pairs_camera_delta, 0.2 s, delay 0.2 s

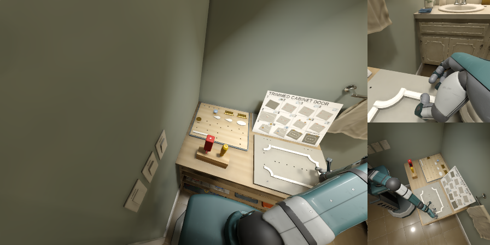R 793 272 785, 19 -5 98, 93 34 -17, 14, tips 17 26 106, 17 67 107, 7 43 74. Base. Camera 837, 0 -62 -78

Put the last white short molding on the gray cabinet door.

position x=-16 y=-15 z=-7 rotation rx=-2.1 ry=-2.1 rz=-1.7 grip=-6 thumb thumb_x=+0 thumb_y=+4 thumb_z=-1 index index_x=+0 index_y=-2 index_z=+0 middle middle_x=+0 middle_y=+0 middle_z=-1 | base forward=+0 left=+0 turn_left=+0.0
